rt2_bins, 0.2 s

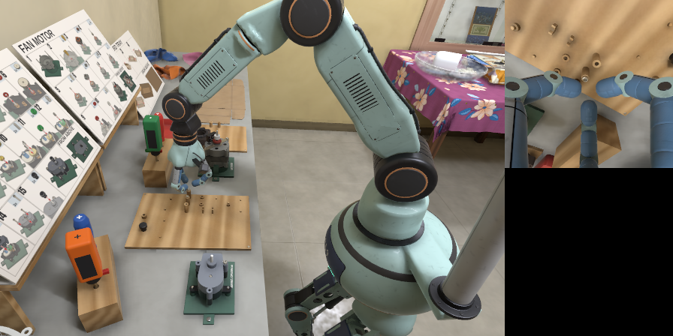R 460 -150 94, 0 1 -100, 100 8 0, 18, tips 0 -17 133, 15 8 133, -15 9 133. Base. Camera 357 527 671, -9 -80 -60, -100 5 8

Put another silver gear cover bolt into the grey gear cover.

0 134 115 107 128 128 116 223 128 128 128 128 128 128 128 128 128 128 128 128
